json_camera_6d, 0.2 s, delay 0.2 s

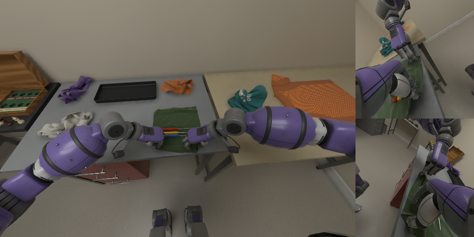R 75 125 535, 0 57 82, -100 -8 5, 32, tips 15 23 124, 24 70 125, 6 70 126, -10 40 66. L -90 122 525, 0 57 82, -97 21 -15, 0, tips 9 -40 126, 17 -50 125, 7 -45 63, -10 -43 55. Base. Head -5 55. Camera 1343, 0 -57 -82
{"right": {"position": [0.075, 0.125, 0.535], "rotation": [-0.091, 0.816, -0.571, -0.996, -0.076, 0.051], "gripper": 0.032, "thumb": [0.015, 0.023, 0.124], "index": [0.024, 0.070, 0.125], "middle": [0.006, 0.070, 0.126], "ring": [-0.010, 0.040, 0.066]}, "left": {"position": [-0.090, 0.122, 0.525], "rotation": [0.258, 0.792, -0.554, -0.966, 0.212, -0.147], "gripper": 0.000, "thumb": [0.009, -0.040, 0.126], "index": [0.017, -0.050, 0.125], "middle": [0.007, -0.045, 0.063], "ring": [-0.010, -0.043, 0.055]}, "base": [0.000, 0.000, 0.000], "head": [-0.086, 0.958]}

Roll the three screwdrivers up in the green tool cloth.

{"right": {"position": [0.075, 0.132, 0.542], "rotation": [-0.091, 0.816, -0.571, -0.996, -0.076, 0.051], "gripper": 0.032, "thumb": [0.015, 0.023, 0.124], "index": [0.024, 0.070, 0.125], "middle": [0.006, 0.070, 0.125], "ring": [-0.010, 0.041, 0.066]}, "left": {"position": [-0.090, 0.122, 0.525], "rotation": [0.258, 0.792, -0.554, -0.966, 0.212, -0.147], "gripper": 0.000, "thumb": [0.019, -0.076, 0.111], "index": [0.023, -0.020, 0.108], "middle": [0.007, -0.045, 0.063], "ring": [-0.010, -0.043, 0.055]}, "base": [0.000, 0.000, 0.000], "head": [-0.086, 0.958]}
